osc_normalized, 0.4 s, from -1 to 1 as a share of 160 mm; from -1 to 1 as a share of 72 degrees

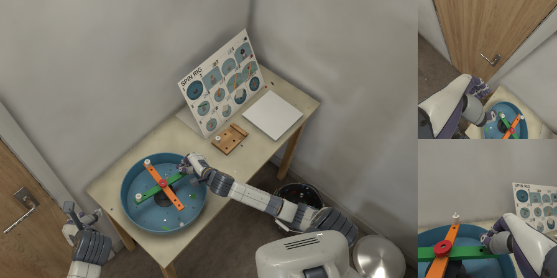R 635 -202 124, 56 32 -76, 76 -56 33, 0, tips 28 52 119, 18 42 121, 7 46 61, -10 43 55, -22 42 50. L 589 174 443, 38 -67 -64, -56 -72 42, 40, tips 15 -19 124, 21 -74 125, 4 -75 125, -12 -75 122, -28 -77 109. Camera 88 241 1470, 35 -39 -85, -74 -67 0

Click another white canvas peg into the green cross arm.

[0.014, 0.002, -0.010, 0.003, 0.038, 0.000, 1.00, 0.000, 0.000, 0.000, 0.000, 0.000, 0.000, 0.000, 0.000, 0.000, 0.000, 0.000, 0.000, 0.000, 0.000, 0.000, 0.000, 0.000, 0.000, 0.000, 0.000, 0.000, 0.16, 0.000, 0.000, 0.000, 0.000, 0.000, 0.000, 0.000, 0.000, 0.000, 0.000, 0.000, 0.000, 0.000, 0.000, 0.000]
